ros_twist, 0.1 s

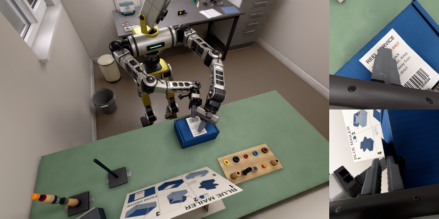R 559 37 113, 85 -51 -13, -14 1 -99, 11. L 646 31 110, 25 -44 -86, -87 -48 -1, 0. Base. Camera 932 -268 828, -55 20 -81, 39 92 -3

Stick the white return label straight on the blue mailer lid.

right_twist: {linear: {x: -0.072, y: 0.012, z: 0.011}, angular: {x: 0.00, y: 0.00, z: 0.00}}
right_gripper: {position: 0.011}
left_twist: {linear: {x: 0.000, y: 0.000, z: 0.000}, angular: {x: 0.00, y: 0.00, z: 0.00}}
left_gripper: {position: 0.000}
cmd_vel: {linear: {x: 0.000, y: 0.000}, angular: {z: 0.00}}
